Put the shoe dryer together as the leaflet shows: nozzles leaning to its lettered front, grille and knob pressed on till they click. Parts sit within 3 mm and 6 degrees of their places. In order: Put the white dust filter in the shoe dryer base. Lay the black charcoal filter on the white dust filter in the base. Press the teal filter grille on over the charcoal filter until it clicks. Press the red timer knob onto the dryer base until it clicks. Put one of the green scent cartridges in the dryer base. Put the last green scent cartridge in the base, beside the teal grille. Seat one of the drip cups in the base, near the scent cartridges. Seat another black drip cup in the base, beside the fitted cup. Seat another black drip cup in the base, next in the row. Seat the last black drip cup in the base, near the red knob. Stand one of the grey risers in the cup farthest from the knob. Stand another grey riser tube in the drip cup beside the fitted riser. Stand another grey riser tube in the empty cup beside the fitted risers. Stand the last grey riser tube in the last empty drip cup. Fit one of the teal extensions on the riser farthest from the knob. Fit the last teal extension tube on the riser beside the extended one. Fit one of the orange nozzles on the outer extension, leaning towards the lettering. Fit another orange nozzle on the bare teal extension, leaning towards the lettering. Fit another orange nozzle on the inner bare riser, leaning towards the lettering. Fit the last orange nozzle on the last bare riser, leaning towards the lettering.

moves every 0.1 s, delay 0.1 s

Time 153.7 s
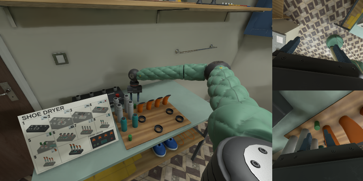C533 R499647436502598480600500509041e607562387 L290534226500600500582500557110e354499118 E465533

hold
R502500499
R502509499
R503518499
R502522499499500500500e490507504
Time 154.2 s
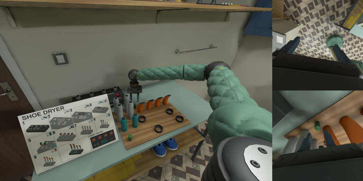C533 R500648436502598480600500509041e606563387 L290534226500600500582500557110e354499118 E465533

R502521500e490506504
R501516500e491506504
R501511499e493504503
R501504499e493502503
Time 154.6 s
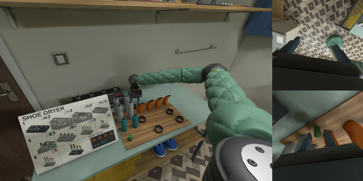C533 R500658435502598479600500509041e604565388 L290534226500600500582500557110e354499118 E465533

Re493501503
hold
R501499500501500500470
hold
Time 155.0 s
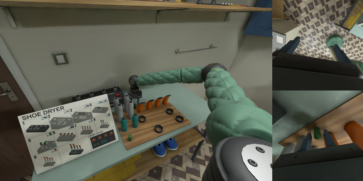C533 R500659435502598480600500509041e604565388 L290534226500600500582500557110e354499118 E465533

R501499499500500500500
hold
hold
hold
R501495500
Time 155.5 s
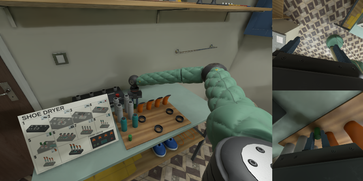C533 R500659435502598480600500509021e604565388 L290534226500600500582500557110e354499118 E465533

R501489500
R501478500
R501468499
R501454499
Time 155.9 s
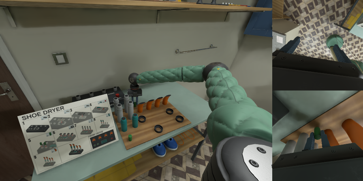C533 R500651435502598480600500509021e606563387 L290534226500600500582500557110e354499118 E465533

R500443500
R496438499e497482502 Le496498506
R489438498e491479504
R475443497499499500500
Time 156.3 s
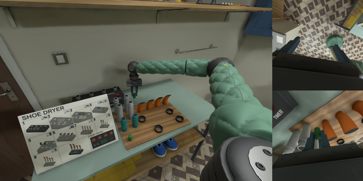C533 R498629435502598480600500509021e608557386 L290534226500600500582500557110e354499118 E465533

R461452495499497500500
R449471493500495500500
R440486492500494500500
R438498492500494500500e441497518
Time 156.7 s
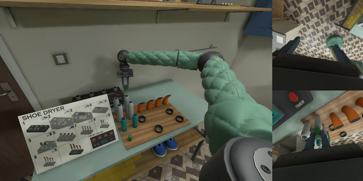C533 R477612433503598480599500515021e591551393 L290535226500600500582500557110e354499118 E465533

R437505491500494500500e437497516
R438508491501493500500
R439508491501493501500
R439509491500493501500
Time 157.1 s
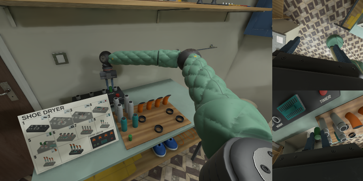C533 R449615430506598480597499525021e566550399 L291534226500600500582500557110e355499117 E465533

R438510492500492501500
R438511492501492501500e430507501
R440513492501493501500e432506497
R440514492501494501500
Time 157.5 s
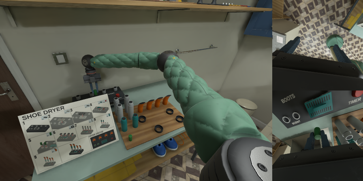C533 R422620427508598481593500536021e539552400 L291534226500600500582500557110e355499117 E465533

R442515492500495500500
R449517493500496500500
R458519494501497501500
R469522496501498501500
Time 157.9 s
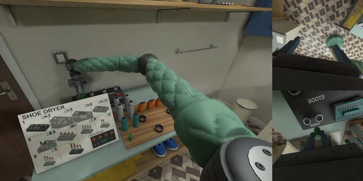C533 R402626424509598481591500541021e520555398 L291534226501600500582500557110e356498118 E465533

R480521498
R493517499
R499512499
R501506500
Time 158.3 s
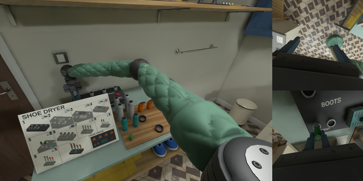C533 R394635423509598481591500542021e510561395 L292534226500600500582500557110e356498117 E465533

hold
hold
hold
hold
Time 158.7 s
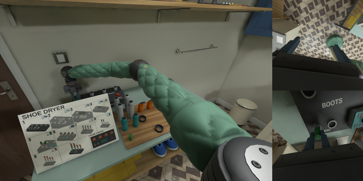C533 R394636424509598482591500542021e509562394 L291533226500600500582500557110e356498117 E465533

hold
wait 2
R503498499
hold
hold
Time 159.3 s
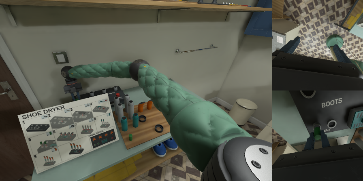C533 R394636423509598482591500542021e509562395 L291533226500600500582500557110e356498117 E465533

hold
R501499500
R501501500
R501503499
R501503499
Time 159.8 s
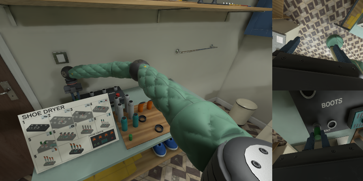C533 R394637423509598482591500542021e509562395 L291534226500600500582500557110e356498117 E465533

R502503500
R502503500
R502504499
R501504499
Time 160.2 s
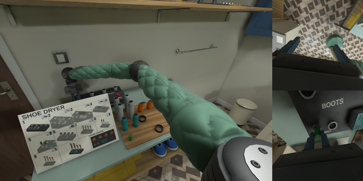C533 R394639423509598482591500542021e509564394 L291533226500600500582500557110e356498117 E465533

R501504500
R501504500
R502504499
R502504499501500501500
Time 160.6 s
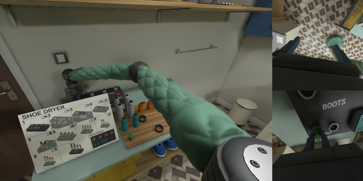C533 R394642423509598482591500542021e509565394 L291534226500600500582500557110e356498117 E465533

R502503500
R501504500
R501505500
R501499500
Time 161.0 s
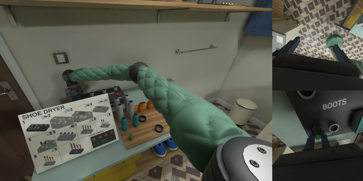C533 R394643424508598482591500542021e508565395 L291533226500600500582500557110e356498118 E465533

hold
hold
hold
hold
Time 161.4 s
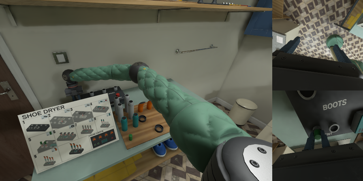C533 R394642424508598482591500542021e509565394 L291534226500600500582500557110e356498118 E465533

hold
R502499499500500500513
hold
hold
hold
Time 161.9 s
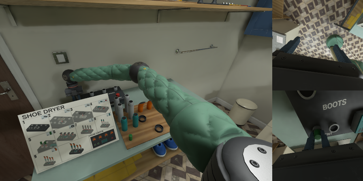C533 R394643423508598482591500542033e509565394 L291534226500600500582500557110e356498118 E465533

hold
R502491500
R502481500
R502466499
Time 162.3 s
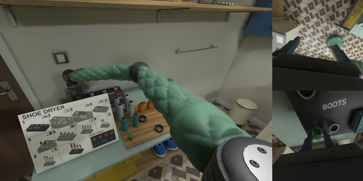C533 R394641423508598482591500542034e510563395 L291533226500600500582500557110e356498117 E465533

R504453497
R510441495
R516436492500500500506
R525440486e520472504
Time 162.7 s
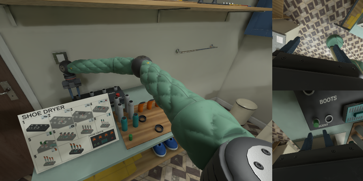C533 R396623422508598483591500542034e514556396 L292534226500600500582500557110e356498117 E465533

R534444481500500500500e530472505
R542452476501500501500
R549462472502500501500
R554471469502500501500
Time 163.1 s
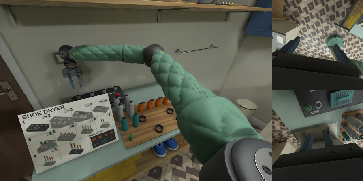C533 R408600414507598484591500543040e530543398 L291534226500600500582500557110e356498118 E465533

R557479467502500501500
R558487466502500501500e553495500
R558494466503500501500e553495497
R558498466503500501500e552499495
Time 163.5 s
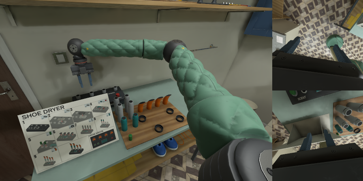C533 R434590399505599490591500543040e562538398 L291534226500600500582500557110e355499118 E465533

R560503465502500501500e554504493
R558507466502500502500
R558513466503500501500
R557519467503500501500
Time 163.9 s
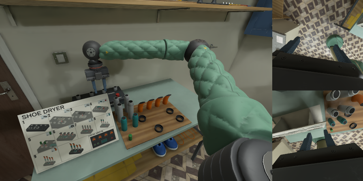C533 R458592384502600495590500543040e586540394 L291533226500600500582500557110e355498118 E465533

R555526468502500501500e549516486
R550534471501500501500e544516485
R545542473501500500500e537519486
R539551477501500500500e530523487
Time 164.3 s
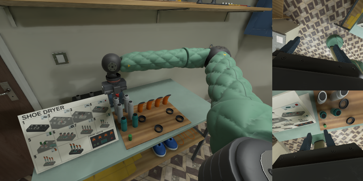C533 R480605371500600499590500543040e607548387 L290534226500600500582500557110e354499118 E465533

R530555483e523524491
R523558487e514523494
R515554491
R509549494
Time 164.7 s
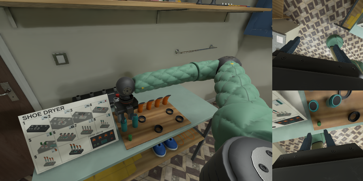C533 R490627364500600499590500543040e614556384 L290535226500600500582500557110e354499118 E465533

R505538497
R503528499
R502519499
R502510499
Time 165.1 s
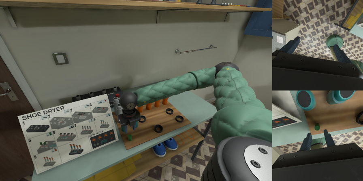C533 R493645362501600499590500543040e614563384 L290535226500600500582500557110e354499118 E465533

R501503500501500501500
hold
hold
hold
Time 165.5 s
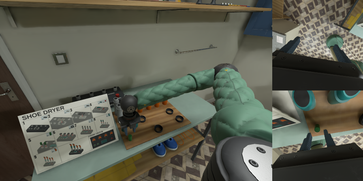C533 R493647362500600500590500543040e614564384 L290534226500600500582500557110e354499118 E465533

hold
hold
R500500500
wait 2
R502500500
R502509500
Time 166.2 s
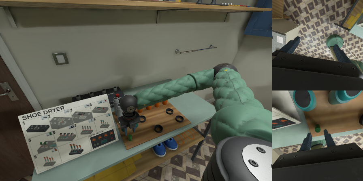C533 R492647363500600500590500543040e614564384 L290534226500600500582500557110e354499118 E465533

R501518499e491505504
R501522499e490504505
R501520500e492508503
R501515500e494509502
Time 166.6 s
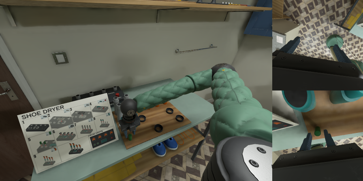C533 R492654362500600500590500543040e612564385 L290533226500600500582500557110e354498119 E465533

R502511499e495505502
hold
R501500500
hold
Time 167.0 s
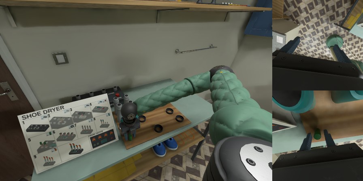C533 R492659362500600500590500543040e611567385 L290534226500600500582500557110e354499118 E465533

R501499500499500500470
R501499500
hold
hold
hold
